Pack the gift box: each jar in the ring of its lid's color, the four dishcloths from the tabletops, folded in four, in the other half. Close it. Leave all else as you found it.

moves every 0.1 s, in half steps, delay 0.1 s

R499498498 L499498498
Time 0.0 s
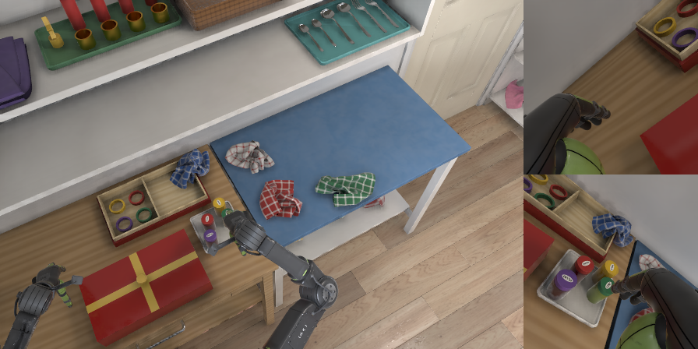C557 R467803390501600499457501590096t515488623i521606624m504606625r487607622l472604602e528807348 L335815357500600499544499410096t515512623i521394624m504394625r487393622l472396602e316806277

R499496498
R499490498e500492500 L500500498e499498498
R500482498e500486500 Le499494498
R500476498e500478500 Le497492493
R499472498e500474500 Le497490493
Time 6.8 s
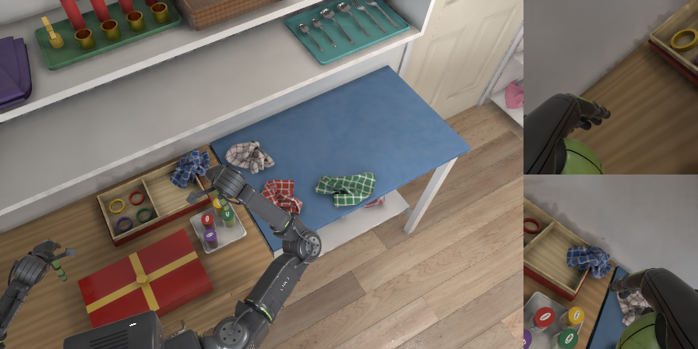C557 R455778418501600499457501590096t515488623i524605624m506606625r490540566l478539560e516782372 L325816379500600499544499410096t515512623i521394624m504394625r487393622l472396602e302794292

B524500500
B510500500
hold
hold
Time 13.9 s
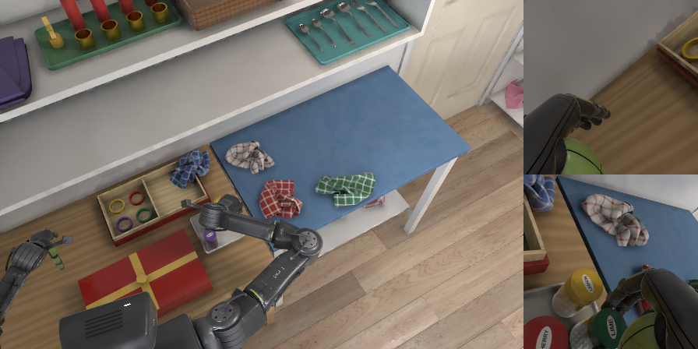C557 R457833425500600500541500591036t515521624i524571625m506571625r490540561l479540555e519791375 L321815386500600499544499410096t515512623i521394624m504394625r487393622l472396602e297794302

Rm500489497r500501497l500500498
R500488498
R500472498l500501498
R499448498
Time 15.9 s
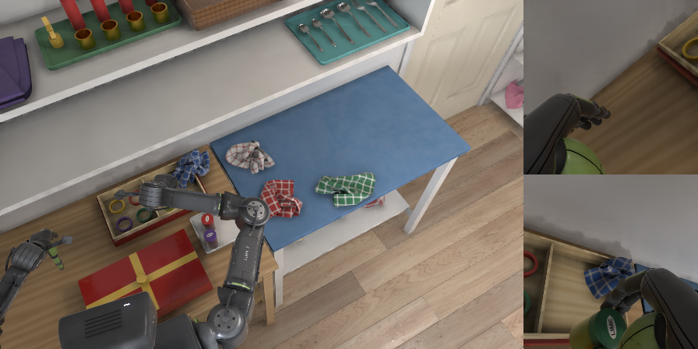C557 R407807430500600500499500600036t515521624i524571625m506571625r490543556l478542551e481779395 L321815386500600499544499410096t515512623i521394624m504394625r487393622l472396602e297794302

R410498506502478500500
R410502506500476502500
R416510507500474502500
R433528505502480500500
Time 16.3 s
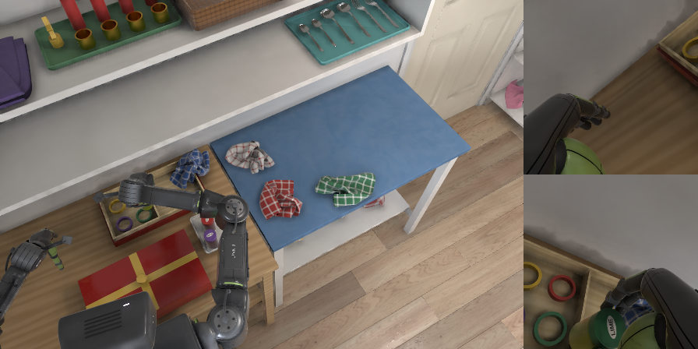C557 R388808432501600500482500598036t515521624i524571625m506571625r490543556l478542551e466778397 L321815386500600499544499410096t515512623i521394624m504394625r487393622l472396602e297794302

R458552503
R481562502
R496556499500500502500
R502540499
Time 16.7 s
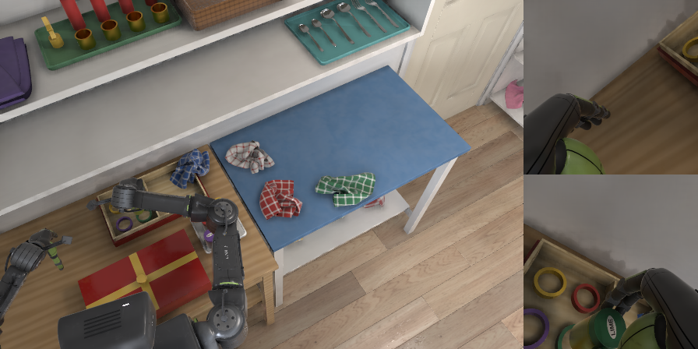C557 R377819433501600500473500596036t515521624i524571625m506571625r490543556l478542551e459782396 L321815386500600499544499410096t515512623i521394624m504394625r487393622l472396602e297794302

R504528499
R502518499
hold
hold
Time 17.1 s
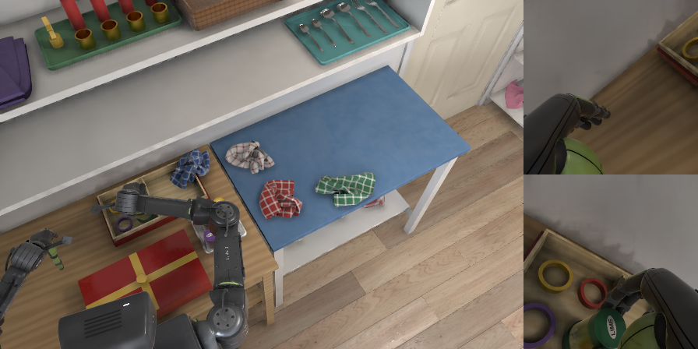C557 R377825433500600500473500596036t515521624i524571625m506571625r490543556l478542551e460786396 L321815386500600499544499410096t515512623i521394624m504394625r487393622l472396602e297794302

hold
hold
hold
R504496499
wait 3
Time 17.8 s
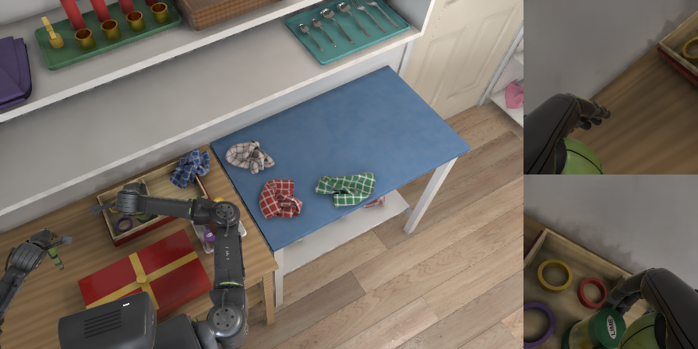C557 R378825433500600500473500596035t515521624i524571625m506571625r490543556l478542551e460786396 L321815386500600499544499410096t515512623i521394624m504394625r487393622l472396602e297794302

R504498501
R506502501t503523494r500501500
R510504502
R508506502
R506506499
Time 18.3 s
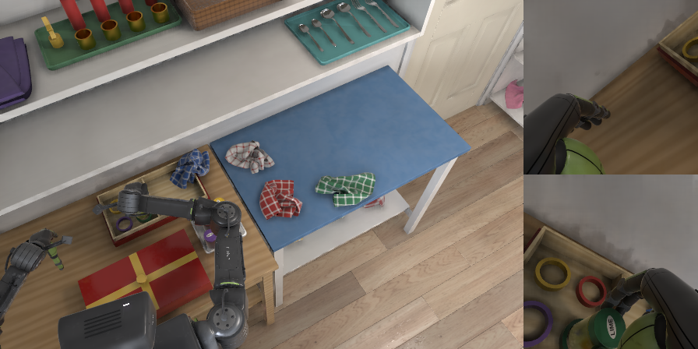C557 R379826433500600500473500596035t516521624i524571625m506571625r490543556l478542551e461786396 L321815386500600499544499410096t515512623i521394624m504394625r487393622l472396602e297794302

R502508499
R502508499
R502510499
R502508499
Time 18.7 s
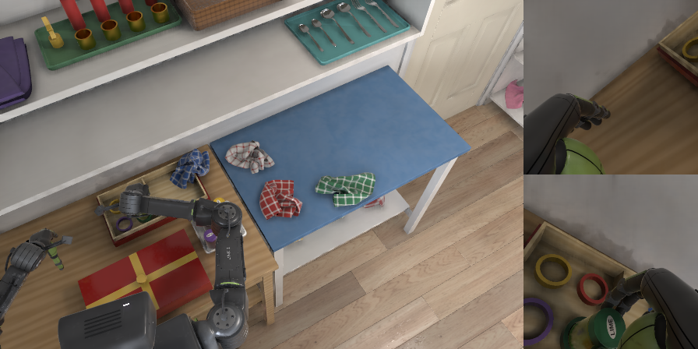C557 R379829434500600500473500596035t516521624i524571625m506571625r490543556l478542551e461787396 L321815386500600499544499410096t515512623i521394624m504394625r487393622l472396602e297794302

R502508499
R502508499
R500510498
R500508498
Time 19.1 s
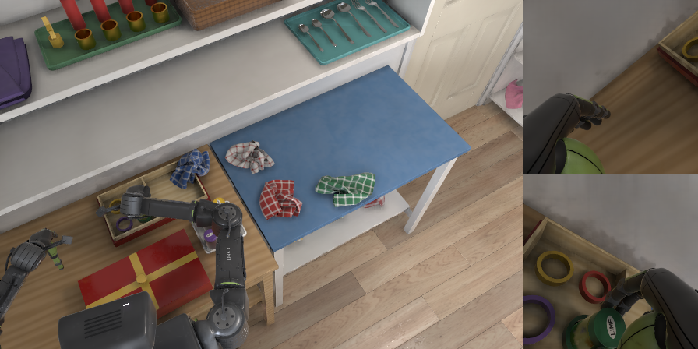C557 R379831434500600500473500596035t516521624i524571625m506571625r490543556l478542551e462788396 L321815386500600499544499410096t515512623i521394624m504394625r487393622l472396602e297794302

R500508498
R502508499
hold
R502496499
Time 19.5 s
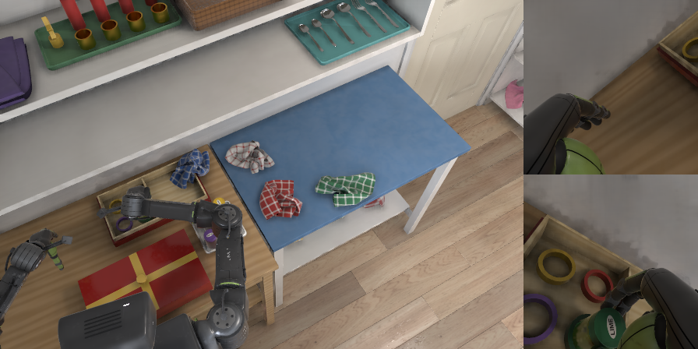C557 R379833434500600500473500596035t516521624i524571625m506571625r490543556l478542551e462789396 L321815386500600499544499410096t515512623i521394624m504394625r487393622l472396602e297794302

hold
hold
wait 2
Rt500523494
R502498499t500519496i498489498m500491497
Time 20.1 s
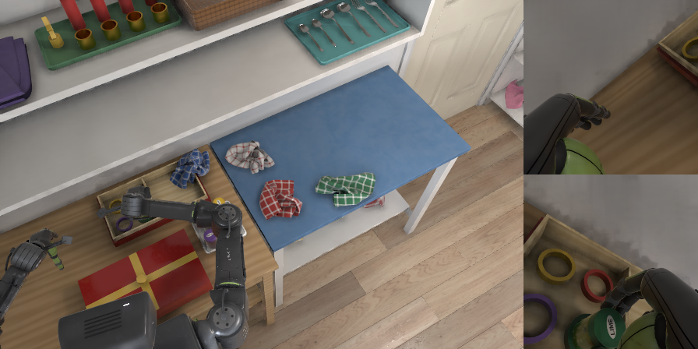C557 R379832434500600500473500596035t516521624i524571625m506571625r490543556l478542551e462789396 L321815386500600499544499410096t515512623i521394624m504394625r487393622l472396602e297794302

Rt500507499i499496499m500497499
Rt501499500i500501500m500501500
Rt501497500i500503500m500503500
Rt500496500i500505500m500505500
Rt499487500i500514500m500515500r500500503l500499501
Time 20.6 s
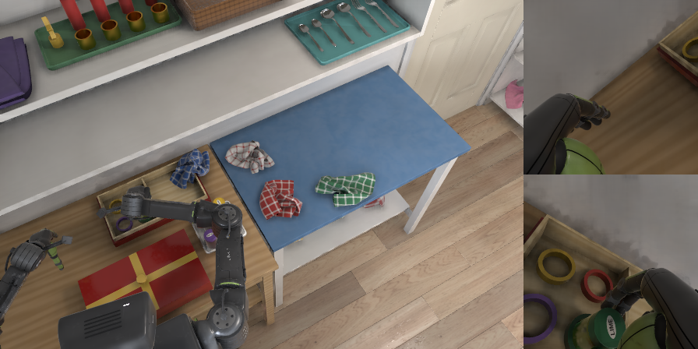C557 R379832434500600500473500596039t517519624i524573625m506572625r490543556l478542551e462789396 L321815386500600499544499410096t515512623i521394624m504394625r487393622l472396602e297794302

Rt499489500i500512500m500513500r500498506l501498505
Rt499493500i499508500m500508500r500499504l500498504
R500498498i499501500r500498505l501498506
Rr500499504
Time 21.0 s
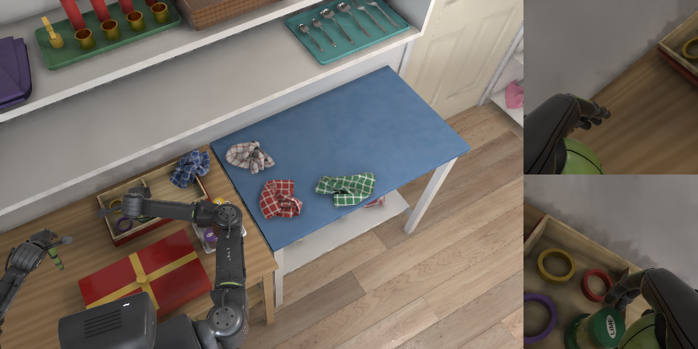C557 R379833434500600500473500596062t516508625i524585626m506585625r490542560l478540553e462789396 L321815386500600499544499410096t515512623i521394624m504394625r487393622l472396602e297794302

Rr500498503l501500504
Rr500499503l500500502
hold
Rl500500501
hold
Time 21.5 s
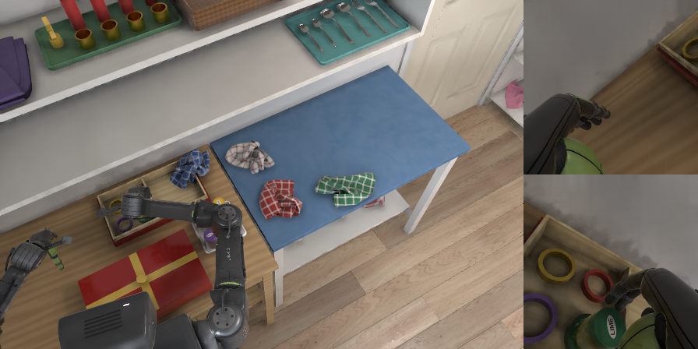C557 R379833434500600500473500596063t515508624i524585626m506586625r490540566l478539559e462789396 L321815386500600499544499410096t515512623i521394624m504394625r487393622l472396602e297794302

hold
R502482499
R502464499
R502442499
R507430497
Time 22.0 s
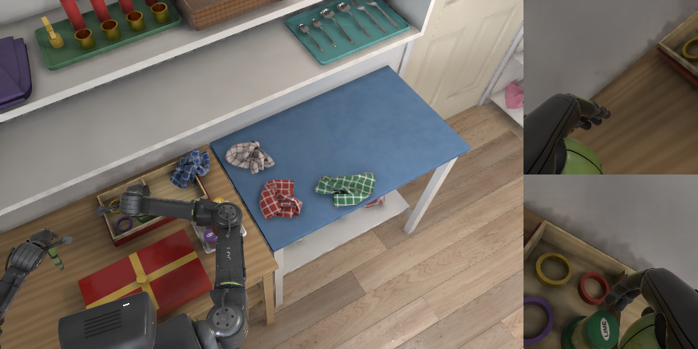C557 R379828434500600500473500596063t515508624i524585626m506585625r490540566l479539560e462787396 L321815386500600499544499410096t515512623i521394624m504394625r487393622l472396602e297794302

R527432498
R553448502
R573470503
R584490501
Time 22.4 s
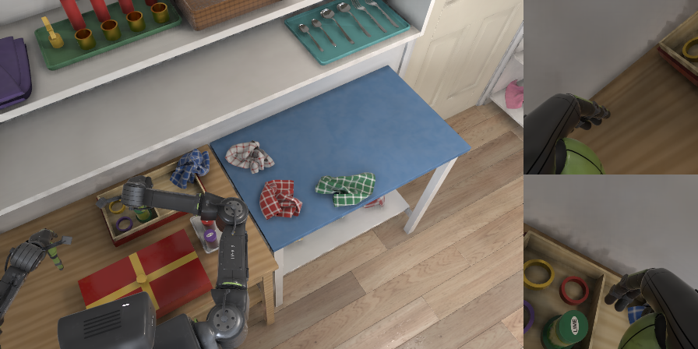C557 R386815434500600500473500596063t515508624i524585626m506585625r490540566l479539560e466781397 L321815386500600499544499410096t515512623i521394624m504394625r487393622l472396602e297794302

R588498502500500500500
R586500501
R586498501
R586498501500500500500
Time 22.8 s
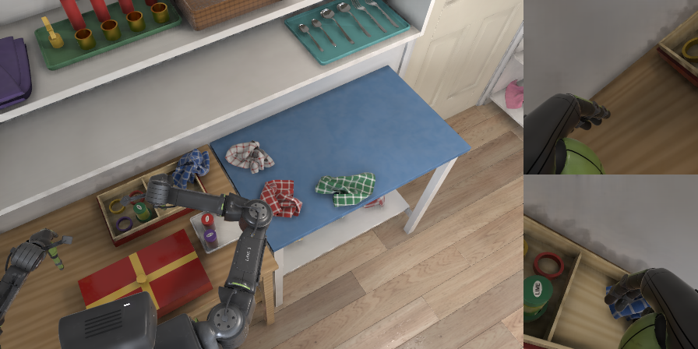C557 R405815434500600500473500596063t515508624i524585626m506585625r490540566l479539560e483781395 L321815386500600499544499410096t515512623i521394624m504394625r487393622l472396602e297794302

R586498501
R586498501
R588498502
R586498501
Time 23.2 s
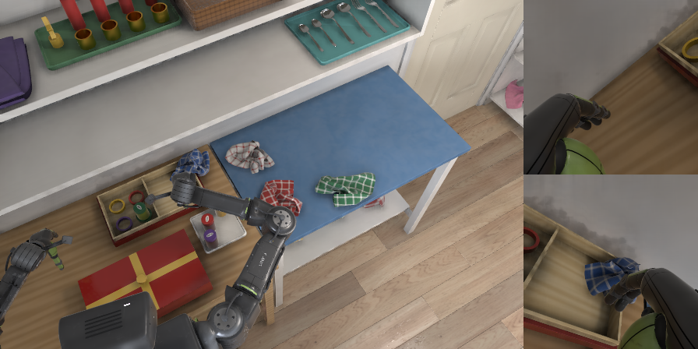C557 R423815435500600500473499596063t515508624i524585626m506585625r490540566l479539560e500782389 L321815386500600499544499410096t515512623i521394624m504394625r487393622l472396602e297794302

R583498503
R583500503
R578504502
R566510499
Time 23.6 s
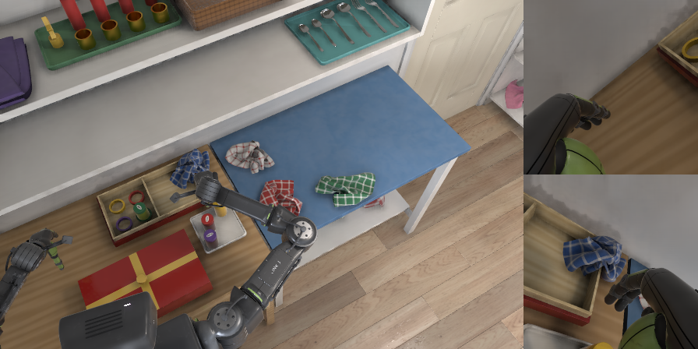C557 R439815436500600500473500596063t515508624i524585626m506585625r490540566l479539560e515781380 L321815386500600499544499410096t515512623i521394624m504394625r487393622l472396602e297794302

R541520499
R518530500
R504530499
R500522498
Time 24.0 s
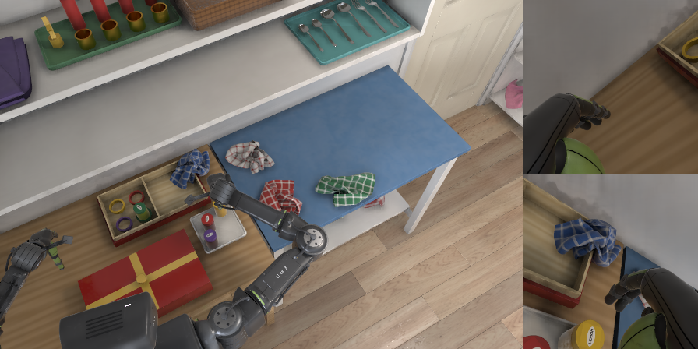C557 R449821436500600500473500596063t515508624i524585626m506585625r490540566l479539560e522782374 L321815386500600499544499410096t515512623i521394624m504394625r487393622l472396602e297794302

R499510498
hold
hold
hold
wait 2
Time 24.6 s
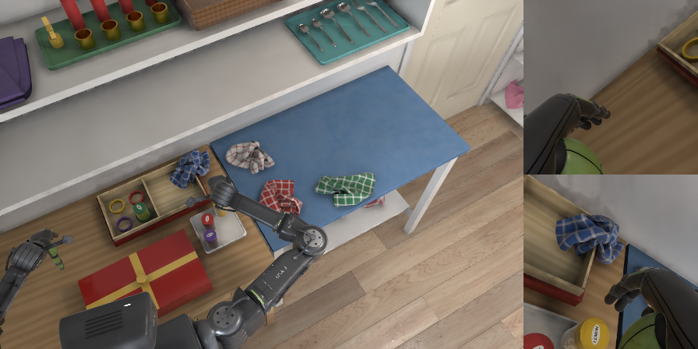C557 R449823436500600500473500596063t515508624i524585626m506585625r490540566l479539560e522783374 L321815386500600499544499410096t515512623i521394624m504394625r487393622l472396602e297794302

R499498498
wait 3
R499510496
R499524496
R501534496
R501534496
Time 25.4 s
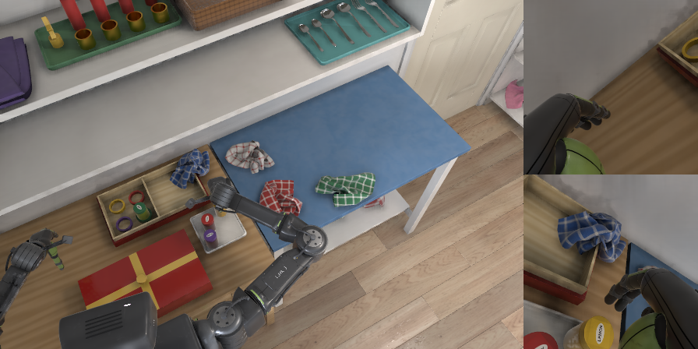C557 R449826436500600500473500596063t515508624i524585626m506585625r490540566l479539560e522783374 L321815386500600499544499410096t515512623i521394624m504394625r487393622l472396602e297794302

R501528496
R500518498
R499508498
hold
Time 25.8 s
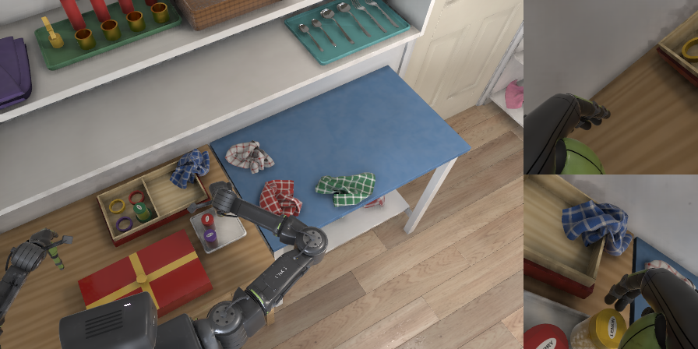C557 R449833436500600500473500596063t515508624i524585626m506585625r490540566l479539560e522785373 L321815386500600499544499410096t515512623i521394624m504394625r487393622l472396602e297794302

hold
hold
R500498498t500505500i500496500m500495500
hold
Ri500496500m500495500
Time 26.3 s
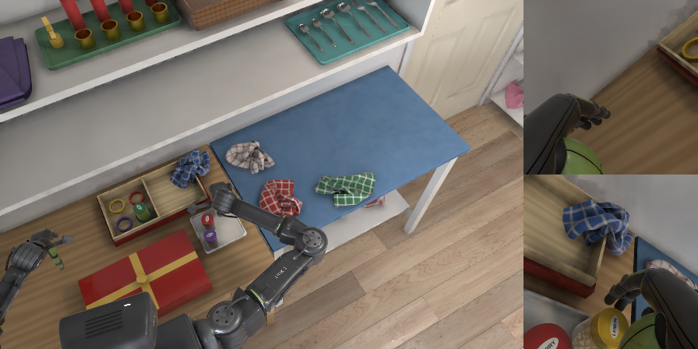C557 R449833436500600500473500596059t515510625i523583626m506583626r490540566l479539560e522785373 L321815386500600499544499410096t515512623i521394624m504394625r487393622l472396602e297794302

Rt500504500i500495500m500495500
Rt500504500i500495500m500495500
Rt500504500i500495500m500495500
Rt500504500i500494500m500495500
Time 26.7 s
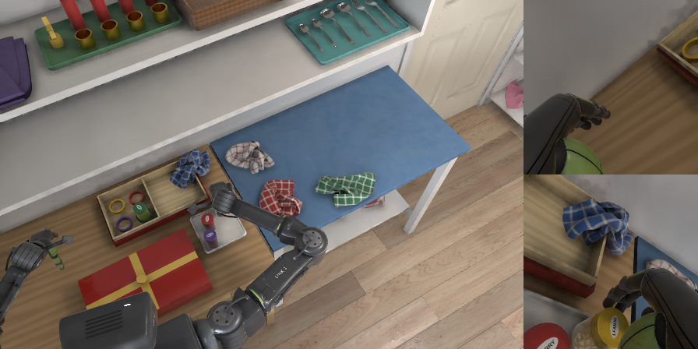C557 R449833436500600500473500596048t515515625i523578626m506577626r490540566l479539560e522785373 L321815386500600499544499410096t515512623i521394624m504394625r487393622l472396602e297794302

Rt500504500i500494500m500495500
Rt500504500i500494500m500495500
Rt499504500i500494500m501500500
Rt500501500i500498500m500499500
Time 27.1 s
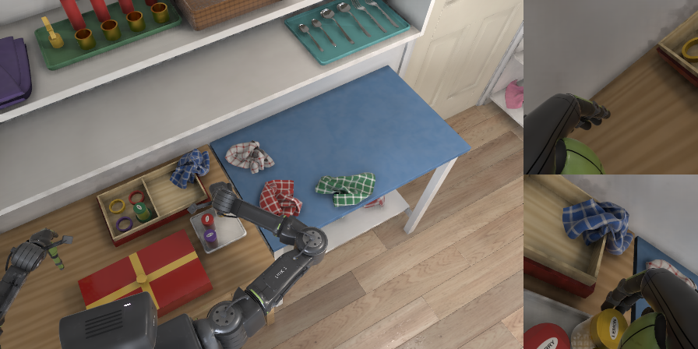C557 R449833436500600500473500596039t515518625i524572626m506572626r490540566l479539560e522785373 L321815386500600499544499410096t515512623i521394624m504394625r487393622l472396602e297794302

Rt500510498i500495498m500495498r500500499l500500499
Rt502519496i499491498m500490497r500500497l501500497
Rt502521495i499490497
Rt502521495i499489498m500489497r500500497
Rr500500497l501500497
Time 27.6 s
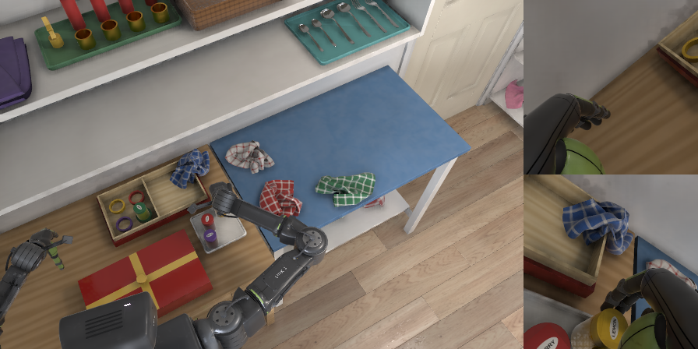C557 R449833436500600500473500596036t515520624i524570625m507571625r490540563l479539557e522785373 L321815386500600499544499410096t515512623i521394624m504394625r487393622l472396602e297794302

Rt502521495i498488497
Rt502522495r500500497
Rr500500497l500500498
Rt502523494m499489496l500500498
Rt502524494r500501498l500501498
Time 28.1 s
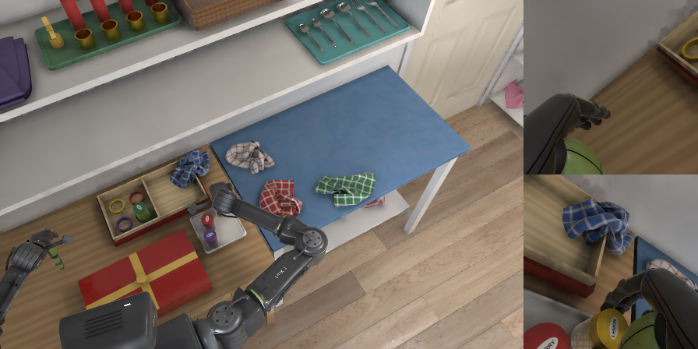C557 R449833436500600500473500596036t516520624i524570625m506571625r490540560l479539554e522785373 L321815386500600499544499410096t515512623i521394624m504394625r487393622l472396602e297794302

R499488498r500501498
R499472498
R499448498
R501426496i499488497r499501499l500501499
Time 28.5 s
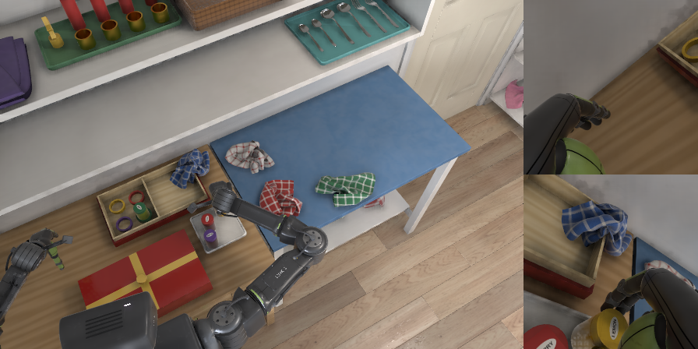C557 R449831436500600500473500596035t516520624i524570625m506571625r491540557l479540552e522784373 L321815386500600499544499410096t515512623i521394624m504394625r487393622l472396602e297794302

R499412498
R495410497
R474426498500498500500r500502499l500501499
R444454503500496500500
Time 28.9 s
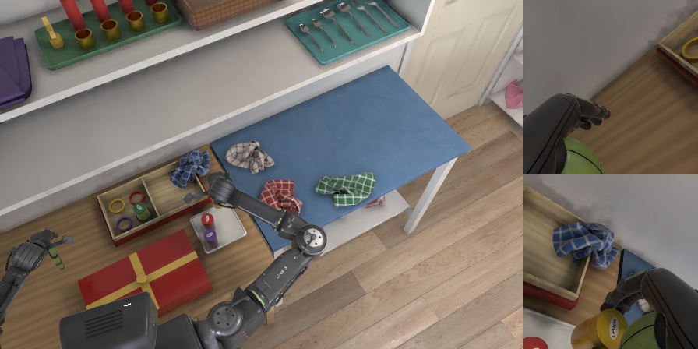C557 R449817436500600500473500596035t516520624i524570625m506571625r490541557l479541551e521781375 L321815386500600499544499410096t515512623i521394624m504394625r487393622l472396602e297794302

R419478506500494500500
R410490506500494500500e433498548
R411496504502492500500e435494542
R411496504502492500500
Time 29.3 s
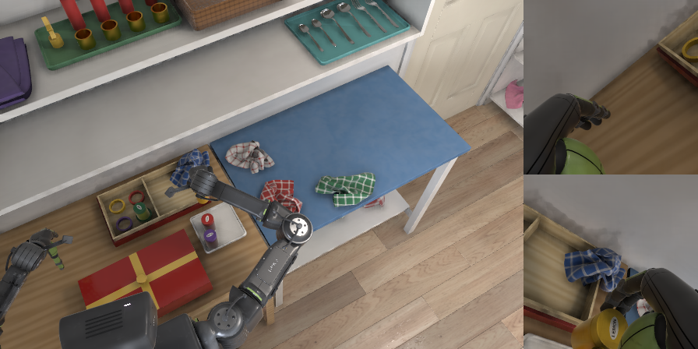C557 R433809437500600499469500595035t516520624i524570625m506571625r490543556l478542551e509780384 L321815386500600499544499410096t515512623i521394624m504394625r487393622l472396602e297794302

R411496504500494500500
R411496504500494500500
R409498503502494500500
R411496504502494500500
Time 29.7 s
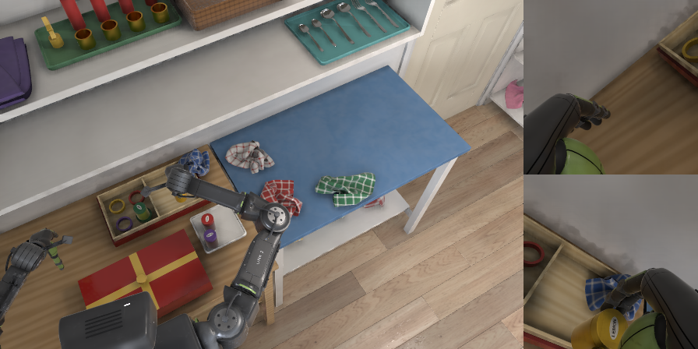C557 R414809439500600500464500593035t516520624i524570625m506571625r490543556l478542551e494780392 L321815386500600499544499410096t515512623i521394624m504394625r487393622l472396602e297794302

R411496504502492500500
R411496504500492500500
R413496504500494500500
R413496504502494500500
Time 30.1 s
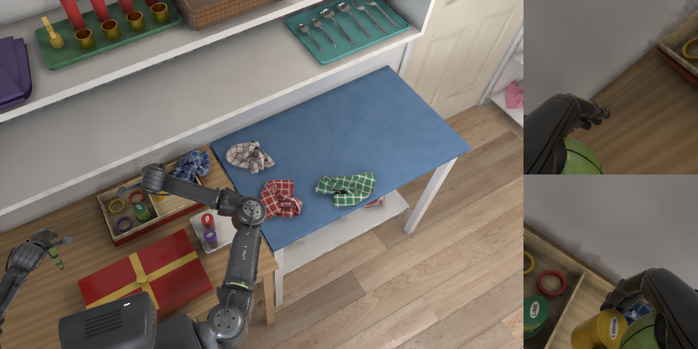C557 R395809440500600500459500591035t516520624i524570625m506571625r490543556l478542551e476779396 L321815386500600499544499410096t515512623i521394624m504394625r487393622l472396602e297794302

R412496506501492502500
R412496506501492502500
R413496504502494500500
R413496504502494500500
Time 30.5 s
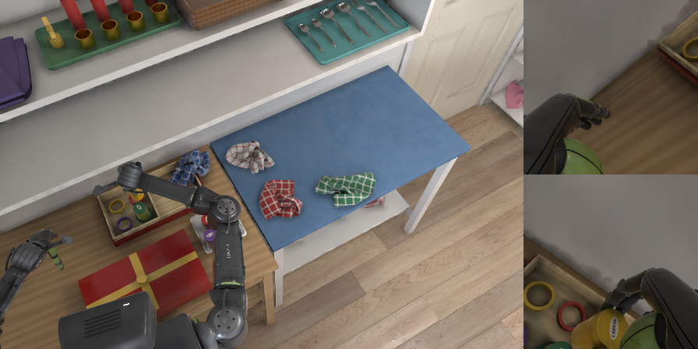C557 R375808442500600500454500589035t516520624i524570625m506571625r490543556l478542551e458777396 L321815386500600499544499410096t515512623i521394624m504394625r487393622l472396602e297794302

R413500504502492500500
R417510505502492500500
R436528504
R467550503
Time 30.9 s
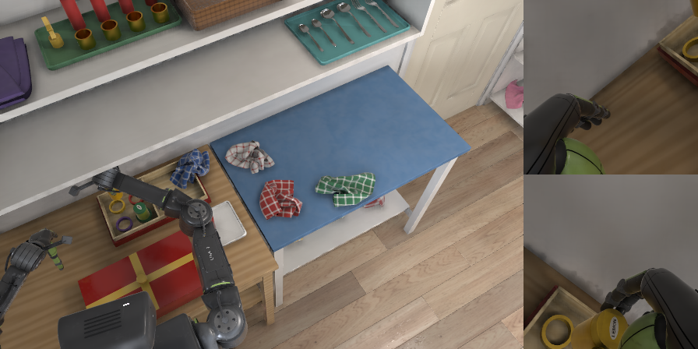C557 R356810443500600500449500586035t516520624i524570625m506571625r490543556l478542551e438775391 L321815386500600499544499410096t515512623i521394624m504394625r487393622l472396602e297794302

R491562502500500502500
R502556500
R504540499
R503528497
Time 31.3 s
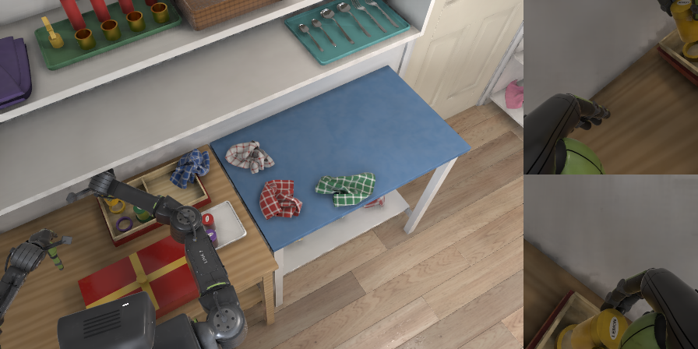C557 R351821444500600500449500586035t516520624i524570625m506571625r490543556l478542551e433780389 L321815386500600499544499410096t515512623i521394624m504394625r487393622l472396602e297794302

R502516499
hold
hold
hold
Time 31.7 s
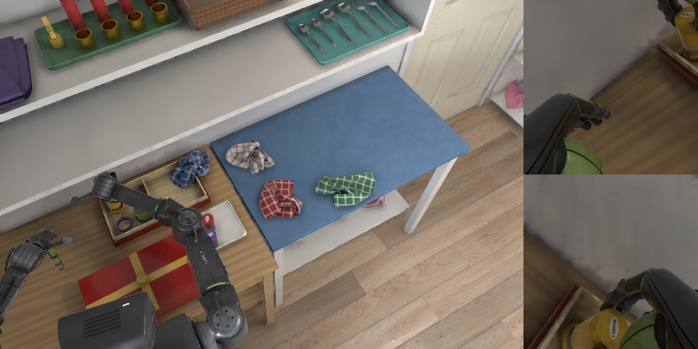C557 R351826444500600500449500586035t516520624i524570625m506571625r490543556l478542551e434783389 L321815386500600499544499410096t515512623i521394624m504394625r487393622l472396602e297794302

hold
hold
R507496497
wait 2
R502496499t501524494i498487497m501490497
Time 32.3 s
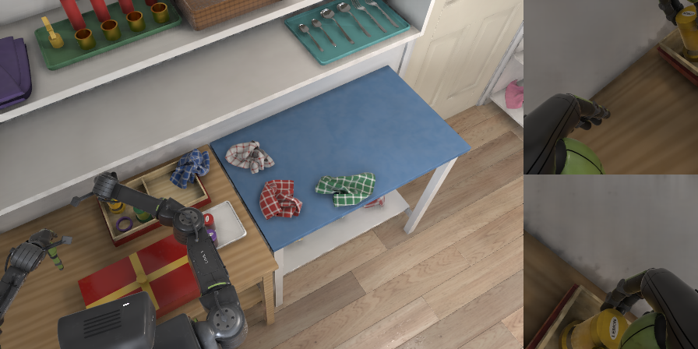C557 R352826444500600500449500586035t516520624i524570625m506571625r490543556l478542551e434783390 L321815386500600499544499410096t515512623i521394624m504394625r487393622l472396602e297794302

hold
R502496499
R502500499
R502506499
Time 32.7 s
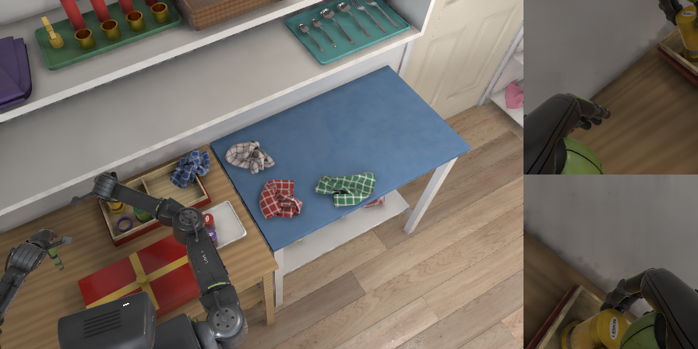C557 R352826444500600500449500586035t515520624i524570626m507571625r490543556l478542551e434783390 L321815386500600499544499410096t515512623i521394624m504394625r487393622l472396602e297794302

R501510496
R503508497
R502508499
R504508499
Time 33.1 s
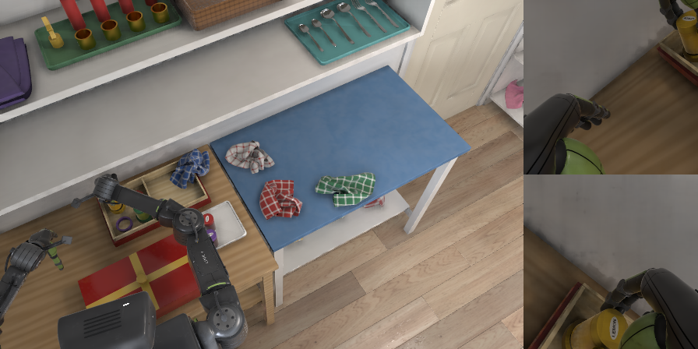C557 R352828443500600500449500586035t515520624i524570626m507571625r490543556l478542551e434784390 L321815386500600499544499410096t515512623i521394624m504394625r487393622l472396602e297794302

R502508499
R502508499
R502510499
R502508499
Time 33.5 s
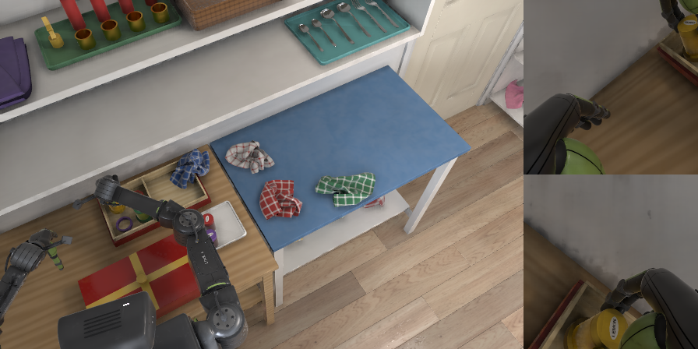C557 R352831443500600500449500586035t515520624i524570626m507571625r490543556l478542551e434785389 L321815386500600499544499410096t515512623i521394624m504394625r487393622l472396602e297794302

R502508499
R502508499t503524494
R502508499
R502496499
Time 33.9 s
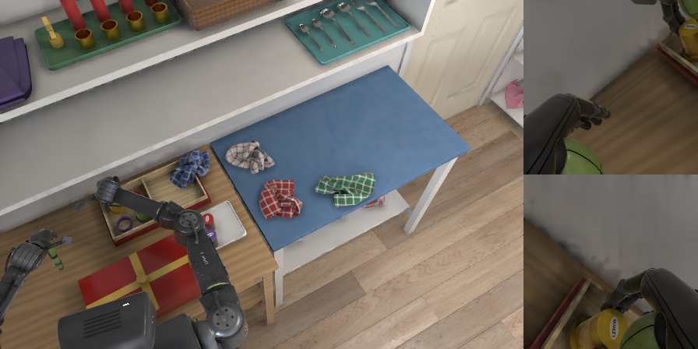C557 R352833444500600500449500586035t515520624i524570626m507571625r490543556l478542551e434786389 L321815386500600499544499410096t515512623i521394624m504394625r487393622l472396602e297794302

hold
hold
hold
hold
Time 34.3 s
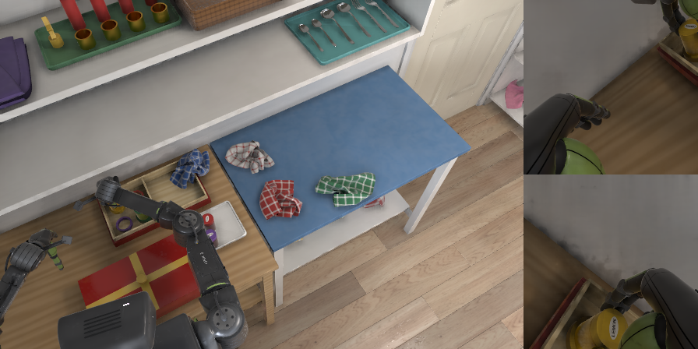C557 R351833444500600500449500586035t515520624i524570626m507571625r490543556l478542551e434786389 L321815386500600499544499410096t515512623i521394624m504394625r487393622l472396602e297794302

hold
R505498497t502520496i498490498m500492498
Rt501508499i499496499m500497499
Rt500499500i500501500m500501500
R502498499t500497500i500503500m500503500
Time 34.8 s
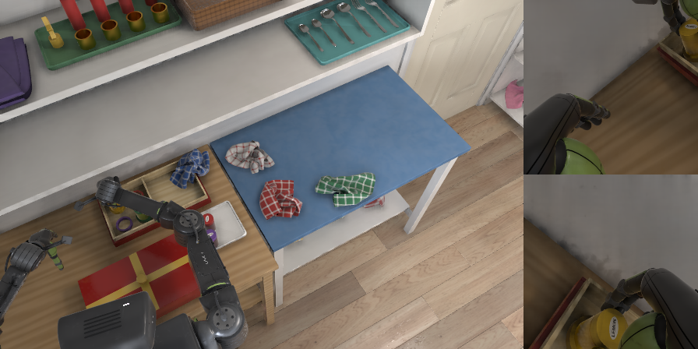C557 R352833443500600500449500586037t516519625i524571626m507571626r490543556l478542551e434786389 L321815386500600499544499410096t515512623i521394624m504394625r487393622l472396602e297794302

Rt500495500i500504500m500505500
Rt500487499i500516499m500514499r500499502l500499501
Rt500489500i500513500m500512500r500498506l501498505
Rt500494500r500499505l500498504
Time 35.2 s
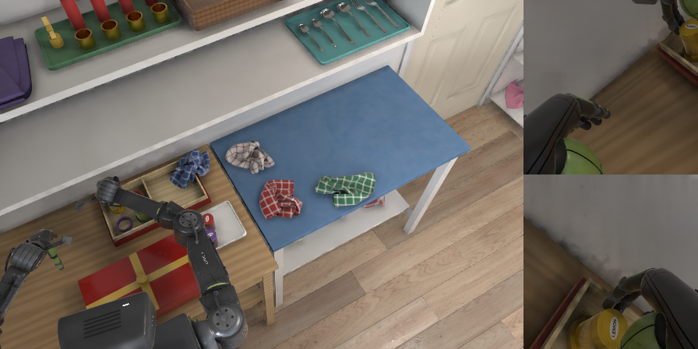C557 R352833443500600500449500586055t516511624i524581626m507581625r490542557l478541551e434786389 L321815386500600499544499410096t515512623i521394624m504394625r487393622l472396602e297794302

Ri500502500m499502500r500499503l501498506
Rr500498503l500499504
Ri500499500r500498504l501500504
Rl500500502
